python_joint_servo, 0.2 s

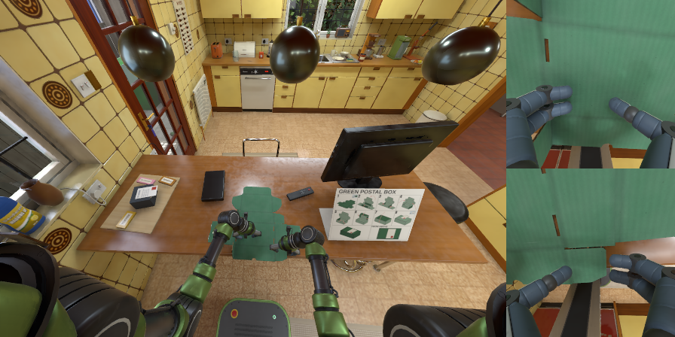R joints -1 -11 98 45 -88 88, 386 -127 16, 0 9 -100, 1 -100 -9, 46, tips 0 -32 129, 12 31 130, -12 31 131. L joints -14 -2 89 40 -76 98, 452 59 15, 6 -1 -100, 1 -100 1, 46, tips 0 32 129, 12 -31 131, -12 -31 130. Torso joints 752. Base. Camera 110 4 927, 68 4 -74, 6 -100 0
right.servo_j([-0.009, -0.192, 1.709, 0.792, -1.530, 1.528])
right.gripper.move(0.046)
right.move_thumb(0.000, -0.032, 0.129)
right.move_index(0.012, 0.031, 0.130)
right.move_middle(-0.012, 0.031, 0.131)
left.servo_j([-0.243, -0.027, 1.559, 0.690, -1.333, 1.706])
left.gripper.move(0.046)
left.move_thumb(0.000, 0.032, 0.129)
left.move_index(0.012, -0.031, 0.131)
left.move_middle(-0.012, -0.031, 0.130)
torso.move(0.752)
base.move(0.000, 0.000, 0.000)

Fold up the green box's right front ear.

right.servo_j([-0.011, -0.185, 1.660, 0.790, -1.501, 1.501])
right.gripper.move(0.047)
right.move_thumb(0.000, -0.033, 0.129)
left.servo_j([-0.272, -0.027, 1.507, 0.685, -1.268, 1.685])
